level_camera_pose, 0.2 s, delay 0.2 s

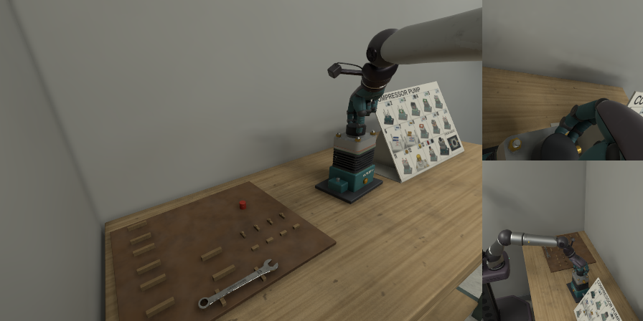R 325 213 679, 1 100 0, 19 0 98, 46, tips 15 17 124, 24 78 125, 6 78 125, -10 43 56, -22 42 50. Base. Camera 417, -3 40 92, 100 9 0
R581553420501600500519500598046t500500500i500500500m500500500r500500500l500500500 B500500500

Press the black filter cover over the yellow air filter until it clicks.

R581553420501600500518500598025t501514498i499493499m500493499r500499500l501499501
